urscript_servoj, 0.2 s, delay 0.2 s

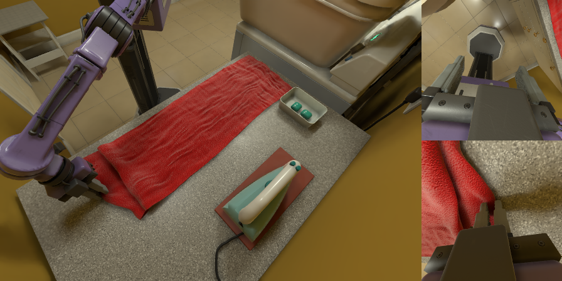R joints 150 73 -105 41 91 -94 -42, 60 -860 20, 29 -6 -95, -67 -73 -16, 13. L joints 140 13 85 87 96 122 -146, 358 -28 310, 0 0 -100, 0 -100 0, 94. Torso joints 721. Camera 351 -990 586, 2 49 -87, 100 5 5
servoj([2.6178, 1.2709, -1.8260, 0.7123, 1.5957, -1.6444, -0.7336]) # right
rq_move(221) # right
servoj([2.4425, 0.2318, 1.4808, 1.5261, 1.6784, 2.1340, -2.5566]) # left
rq_move(0) # left
set_torso([0.721])

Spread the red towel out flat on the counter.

servoj([2.6228, 1.2921, -1.8322, 0.6775, 1.5953, -1.6556, -0.7042]) # right
rq_move(243) # right
servoj([2.4430, 0.2262, 1.4804, 1.5209, 1.6783, 2.1354, -2.5576]) # left
